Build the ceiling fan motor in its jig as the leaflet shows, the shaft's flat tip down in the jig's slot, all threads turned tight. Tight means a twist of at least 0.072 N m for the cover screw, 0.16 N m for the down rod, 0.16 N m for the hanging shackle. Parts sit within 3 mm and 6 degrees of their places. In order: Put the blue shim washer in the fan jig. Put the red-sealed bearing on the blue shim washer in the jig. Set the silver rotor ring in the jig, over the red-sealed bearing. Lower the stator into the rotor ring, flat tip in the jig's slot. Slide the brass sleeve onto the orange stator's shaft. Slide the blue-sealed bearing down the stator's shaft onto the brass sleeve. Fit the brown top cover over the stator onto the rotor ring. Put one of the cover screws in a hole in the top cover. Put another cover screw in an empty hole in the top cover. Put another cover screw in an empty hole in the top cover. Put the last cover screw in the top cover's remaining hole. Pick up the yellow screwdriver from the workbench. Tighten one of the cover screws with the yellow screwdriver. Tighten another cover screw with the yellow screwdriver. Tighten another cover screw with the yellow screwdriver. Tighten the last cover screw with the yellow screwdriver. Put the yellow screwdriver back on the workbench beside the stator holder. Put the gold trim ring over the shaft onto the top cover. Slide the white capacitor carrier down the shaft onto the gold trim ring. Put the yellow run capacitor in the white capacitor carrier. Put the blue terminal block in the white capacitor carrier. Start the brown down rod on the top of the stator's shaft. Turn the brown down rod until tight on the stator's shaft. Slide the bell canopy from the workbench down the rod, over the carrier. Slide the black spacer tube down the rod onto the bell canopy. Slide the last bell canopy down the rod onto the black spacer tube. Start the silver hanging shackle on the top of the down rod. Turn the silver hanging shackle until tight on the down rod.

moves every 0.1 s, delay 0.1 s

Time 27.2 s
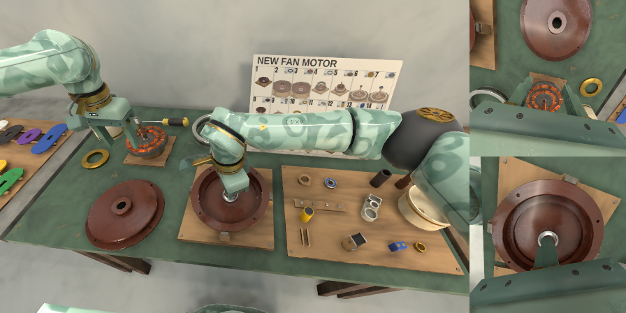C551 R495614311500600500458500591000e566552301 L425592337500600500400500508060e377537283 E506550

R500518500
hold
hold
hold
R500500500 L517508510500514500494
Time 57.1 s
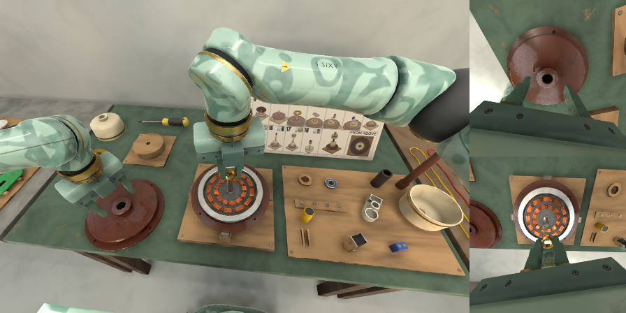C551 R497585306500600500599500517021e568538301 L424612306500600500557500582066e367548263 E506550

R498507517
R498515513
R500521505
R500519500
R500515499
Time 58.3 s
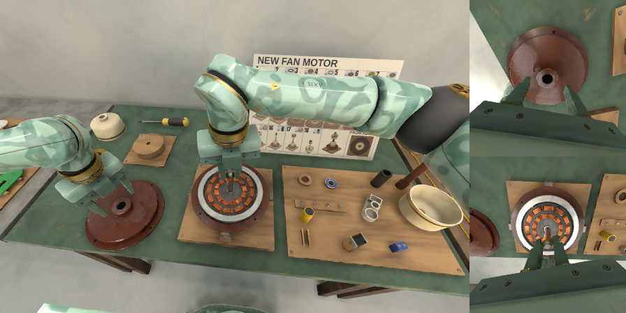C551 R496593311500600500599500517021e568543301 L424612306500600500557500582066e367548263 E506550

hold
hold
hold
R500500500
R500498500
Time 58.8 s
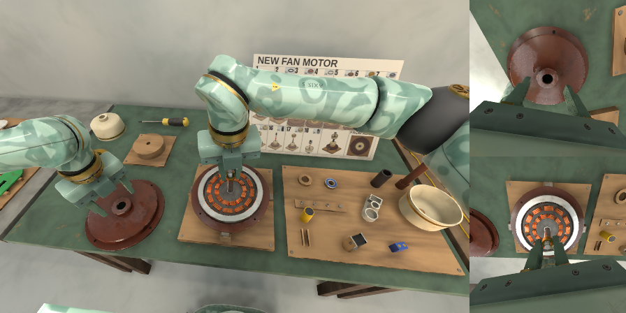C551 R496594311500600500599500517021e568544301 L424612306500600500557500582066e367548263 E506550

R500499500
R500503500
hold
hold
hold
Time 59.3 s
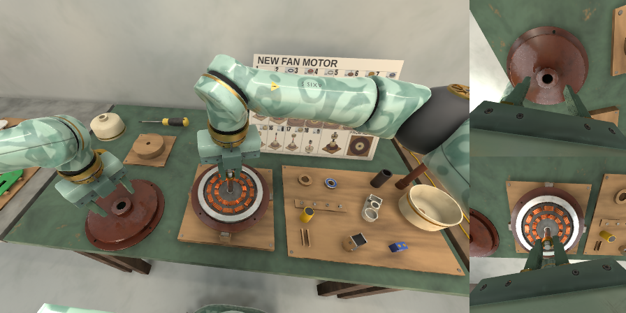C551 R496594311500600500599500517021e567544301 L424612306500600500557500582066e367548263 E506550

R500512499
R500523499
R501529499
R501528499
R501524499
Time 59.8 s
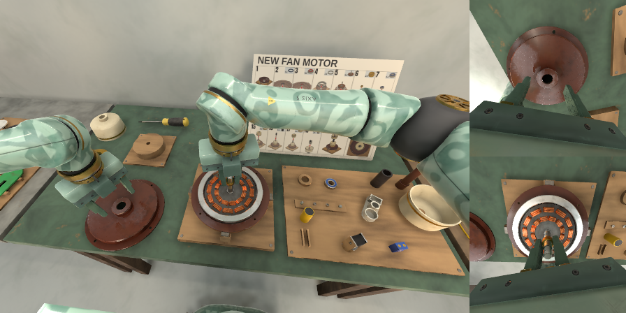C551 R496601311500600500599500517021e568548301 L424612306500600500557500582066e367548263 E506550

R501519499
R501511499
hold
hold
hold
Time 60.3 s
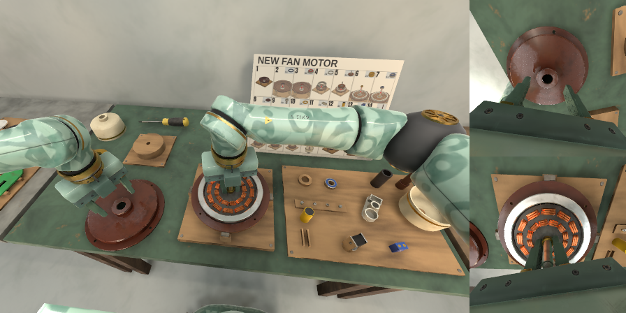C551 R496608311500600500599500517020e568553300 L424612306500600500557500582066e367548263 E506550

R501501499500500500511
hold
hold
hold
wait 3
R500484500
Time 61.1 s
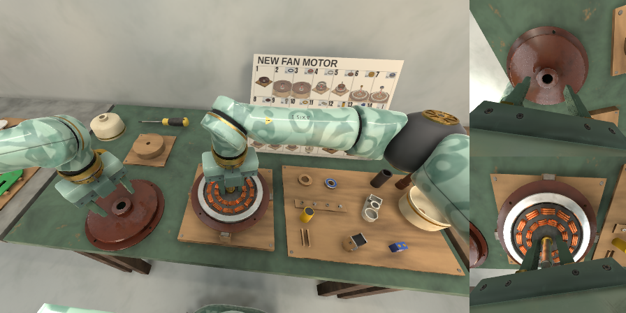C551 R496608311500600500599500517031e568553300 L424612306500600500557500582066e367548263 E506550

R499466500500500500503
R499452499
R500448498e497468503
R500445499
R501446499500500500503
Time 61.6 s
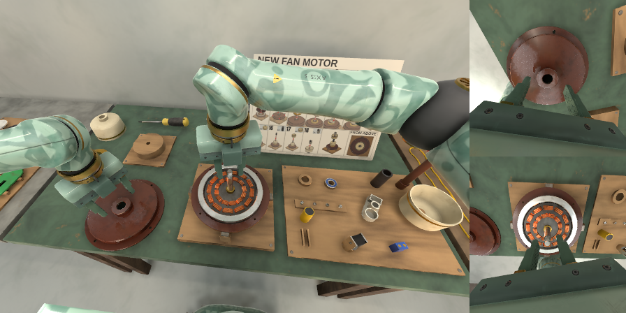C551 R496587311500600500599500517034e568541301 L424612306500600500557500582066e367548263 E506550

R504446499
R511448500
R524456504
R538467507499500500504
R548481509
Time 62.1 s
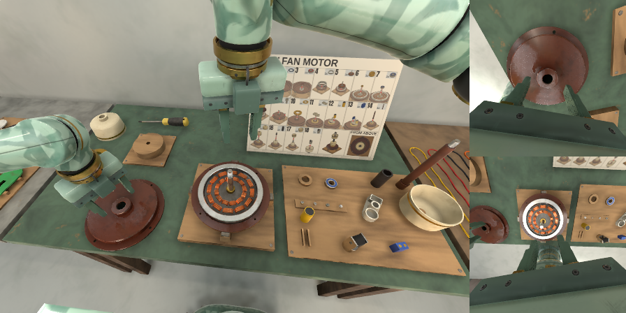C551 R503561312500600500599500517042e571523299 L424612306500600500557500582066e367548263 E506550

R553492510e544496486
R555499511e544500484
R555501511500500499504e542501482
R555502510e540499479
R555504510
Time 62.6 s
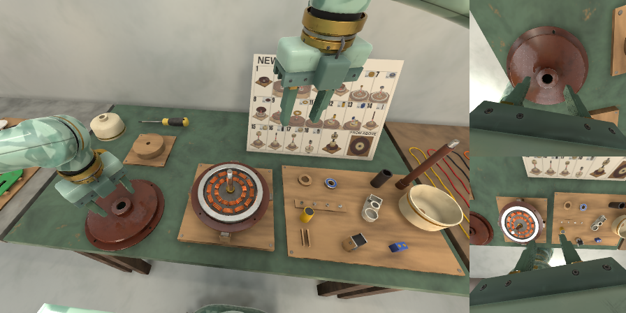C551 R530558318500600500599500517045e593520291 L424612306500600500557500582066e367548263 E506550

R553509510
R550519510
R543531509
R534541507500500500503
R525549505
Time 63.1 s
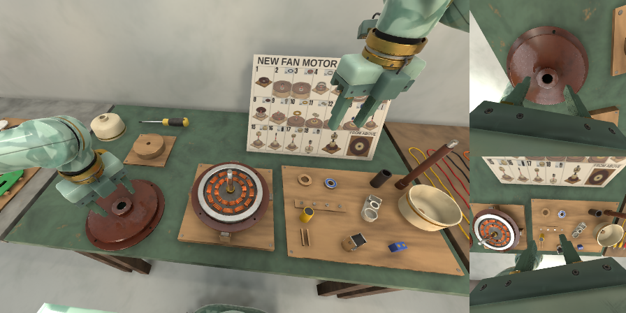C551 R556568324500600500599500517045e611525281 L424612306500600500557500582066e367548263 E506550

R518553504501500499500
R514554503
R513554503
R514555503
R514555503
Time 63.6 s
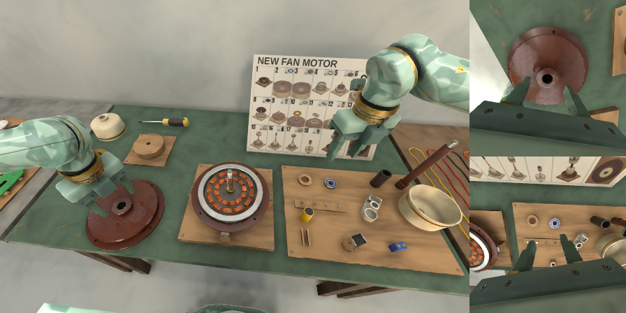C551 R565598326500600500599500517048e617542276 L424612306500600500557500582066e367548263 E506550

R514554502
R513550502
R508533501
hold
hold
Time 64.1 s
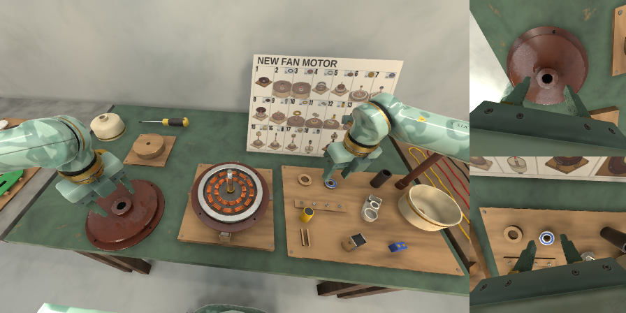C551 R570618327500600500599500517048e618551274 L424612306500600500557500582066e367548263 E506550

hold
hold
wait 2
R499501500
hold
hold
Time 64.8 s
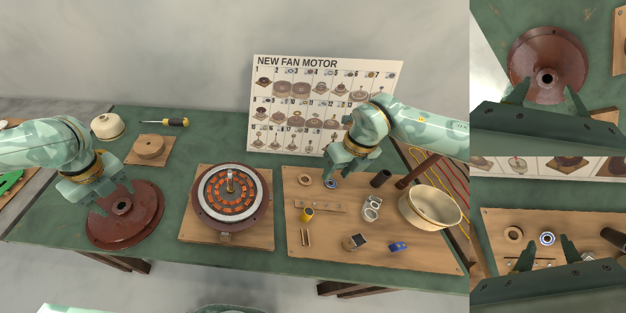C551 R570617327500600500599500517048e618552274 L424612306500600500557500582066e367548263 E506550

hold
R500509497
R499518495
R499520496
R500515498
R500508499
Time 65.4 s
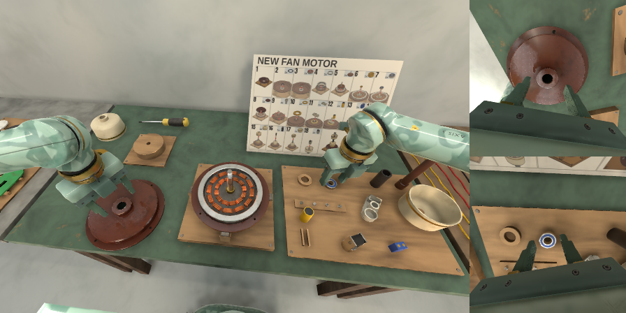C551 R570623326500600500599500517048e618554273 L424612306500600500557500582066e367548263 E506550

hold
R500501500
R500501500500500500460
R500501500500500500460
R500501499500500500460
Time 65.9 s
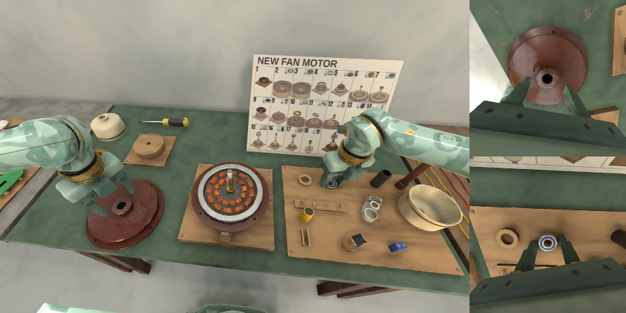C551 R570625326500600500599500517034e618555273 L424612306500600500557500582066e367548263 E506550

R500501499500500500490
R500501499500500500490
R500501500500500500490
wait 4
R495482498
R488465496
R475459493
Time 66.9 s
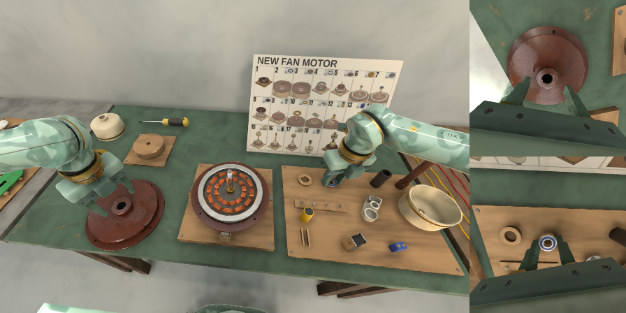C551 R568620325500600501599500517034e618554273 L424612306500600500557500582066e367548263 E506550

R464465490
R457468488
R455469488
R455470487
R455470487
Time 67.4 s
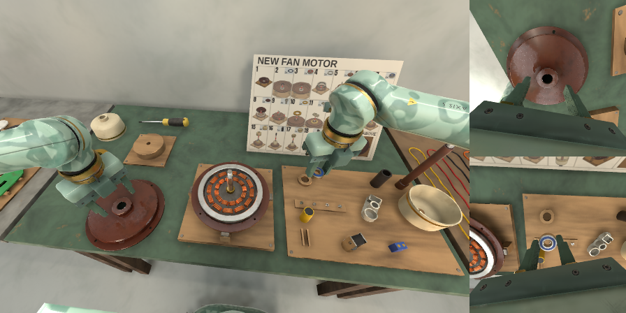C551 R549601320500600501599499517034e612546281 L424612306500600500557500582066e367548263 E506550

R456470488
R455471488
R453474487
R452478486
R450485486
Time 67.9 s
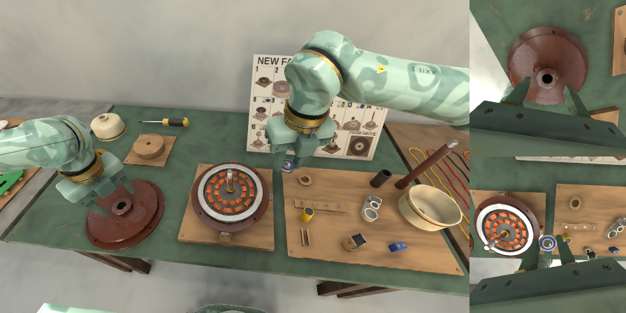C551 R525586313501600500599499517034e596539292 L424612306500600500557500582066e367548263 E506550

R448493486
R447501486e453505515
R450506486
R465507490
R483505495
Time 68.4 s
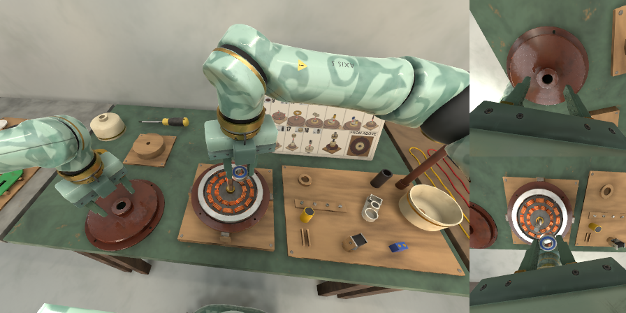C551 R499584306501600500599499517034e573538300 L424612306500600500557500582066e367548263 E506550

R496503498
hold
R500501500
hold
R500501501
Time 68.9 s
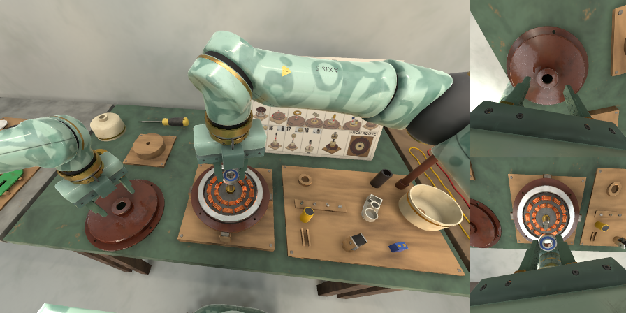C551 R497585305500600500599500517034e568539301 L424612306500600500557500582066e367548263 E506550

R499502510
R497505518
R497511516
R498516509
R500517503 L500501499
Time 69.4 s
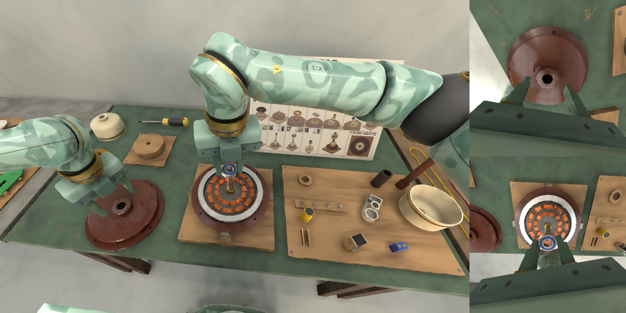C551 R496588311500600500599500517034e567540301 L424612306500600500557500582066e367548263 E506550

R500515500
R500510499
hold
hold
R500502500500500500510
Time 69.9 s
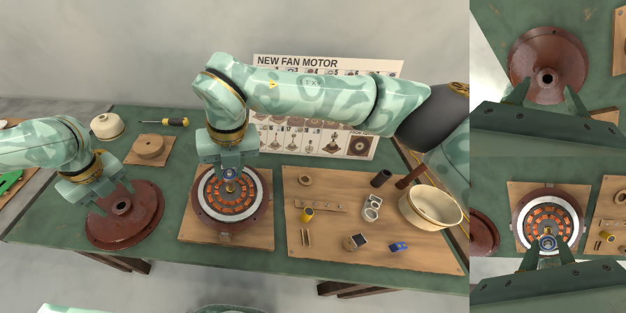C551 R496593311500600500599500517034e567543301 L424612306500600500557500582066e367548263 E506550

R500502500500500500507
hold
hold
R500497499
R500491499
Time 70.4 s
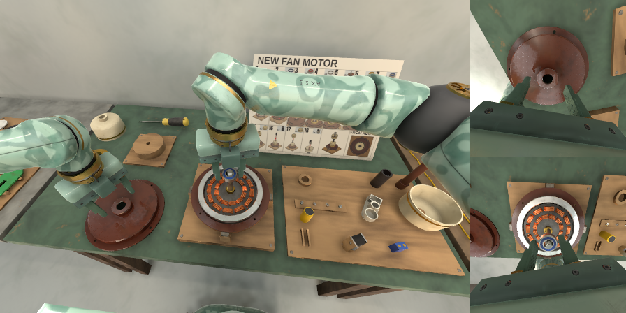C551 R496593312500600500599500517041e567543301 L424612306500600500557500582066e367548263 E506550

R500489499500500500476
hold
hold
hold
R500503500
R500508500
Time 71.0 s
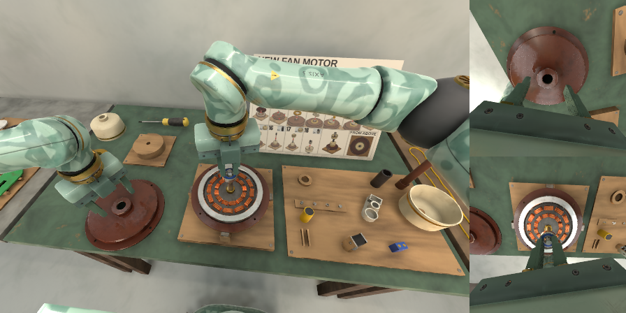C551 R496590311500600500599500517017e567541301 L424612306500600500557500582066e367548263 E506550

R500512500
R501513499
R501517499
R500520500
R500522500
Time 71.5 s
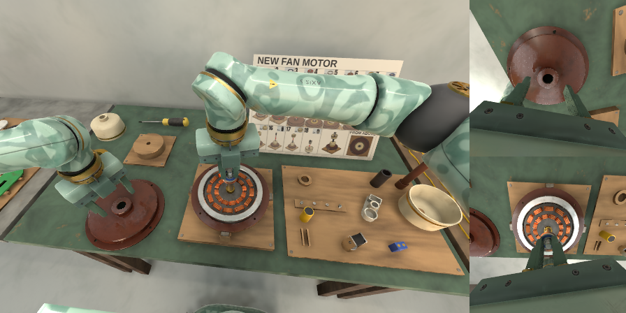C551 R496593312500600500599500517017e567543301 L424612306500600500557500582066e367548263 E506550

R501522499
R501522499
R500522500
R501523500
R501523499
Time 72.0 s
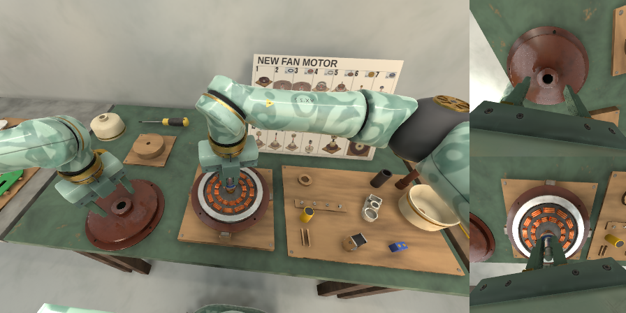C551 R496601312500600500599500517017e567548301 L424612306500600500557500582066e367548263 E506550

R501519499
hold
R501514500
hold
hold
R501505500 L499511502
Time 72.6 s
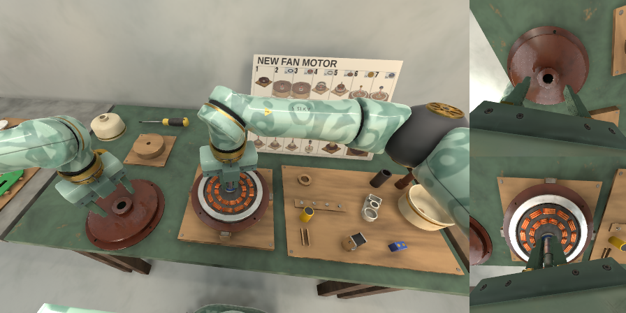C551 R496604312500600501599500517017e567550301 L424612306500600500557500582066e367548264 E506550

R501498499500500500523 L498520503
R500497499 L499521502
R500494499500500500517e500498500 L500515500
R500480499e499489501 L500509499
R500462500500500500504e500476502 L500504500500500500460
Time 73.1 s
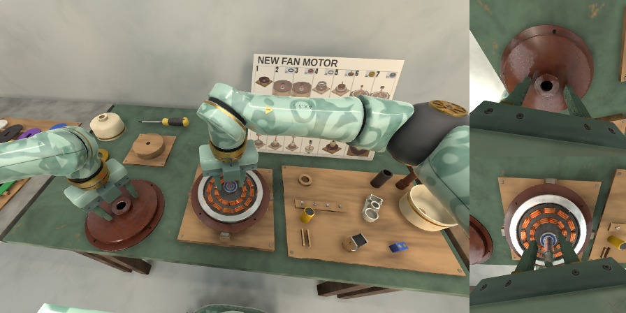C551 R496603311500600500599500517042e567549301 L424619306500600500557500582066e367550264 E506550

R502449499 L500501500500500500460
R507448498500500500503 L500501500501500500460
R522460497 L500501499501500500490
R539475495500500500504 L500501499500500500490
R552489494 L500501500500500500490
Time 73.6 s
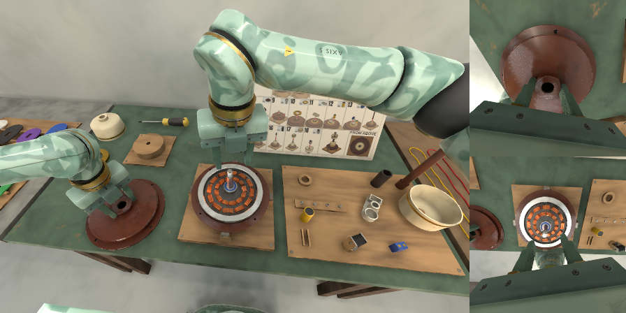C551 R500580311500600501599500517049e571535301 L424620306500600500557500582047e368551264 E506550

R556497494499500500503
R557501495
R557502495499500499504e551502476
R557502494
R557502494
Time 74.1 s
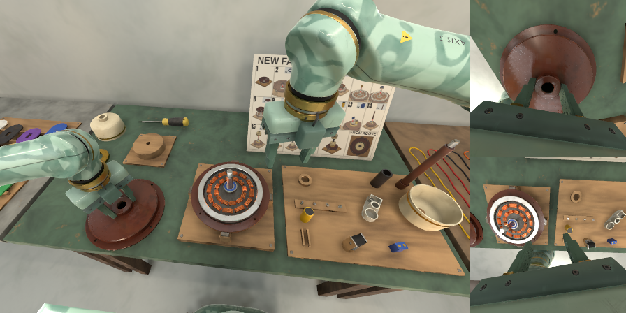C551 R527577309499600500599500517060e597533292 L423620306500600500558500582047e367551263 E506550

R558502494
R558503494
R556509494
R551519495
R537535496
